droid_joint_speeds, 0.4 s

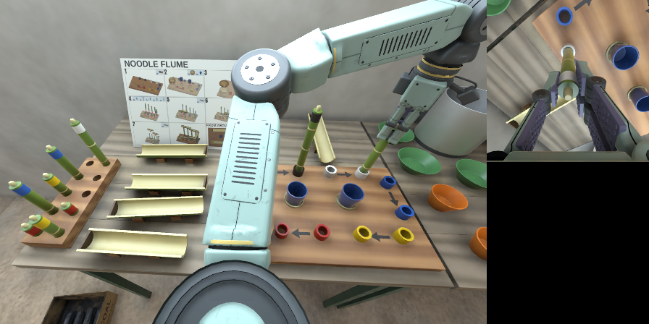R joints 9 112 81 79 70 103 43, 569 -437 198, 1 0 -100, -71 71 -1, 19. Torso joints 591. Base. Head -8 48. Camera 234 -11 519, 66 -9 -74, -14 -99 0

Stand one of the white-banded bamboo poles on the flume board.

[0.00, 0.00, 0.00, 0.00, 0.00, 0.00, 0.00, 0.66, 0.000, 0.000, 0.000, 0.000, 0.00, 0.00]
